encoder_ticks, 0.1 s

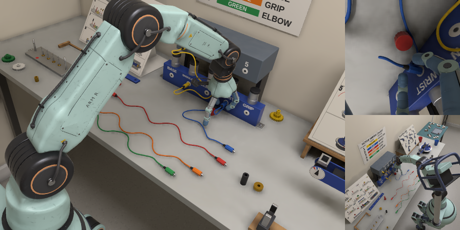R joints 13 25 85 9 44 -19, 588 -122 45, 26 0 -97, 97 1 26, 82, tips 0 -96 137, 22 14 147, -22 13 147. Torso joints 118. Base. Camera -253 -500 729, 63 44 -64, 62 -78 8
2199,2338,3011,2150,2547,1832,82,0,-96,137,22,14,147,-22,13,147,118,0,0,2048

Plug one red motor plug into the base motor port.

2199,2338,3010,2151,2547,1832,87,0,-102,135,23,14,147,-22,13,147,118,0,0,2048
